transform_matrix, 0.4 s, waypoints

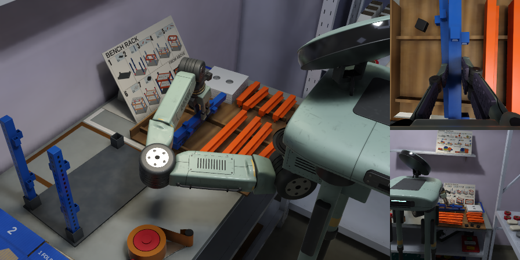R 656 -218 125, 8 -38 -92, -100 -1 -8, 24. Base. Camera 2 837 1043, 42 -65 -63, -83 -55 2
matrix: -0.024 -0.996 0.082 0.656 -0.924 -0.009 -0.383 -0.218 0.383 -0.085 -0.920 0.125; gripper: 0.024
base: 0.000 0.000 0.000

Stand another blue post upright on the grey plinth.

matrix: -0.376 -0.882 0.283 0.701 -0.917 0.310 -0.253 -0.167 0.136 -0.354 -0.925 0.178; gripper: 0.014
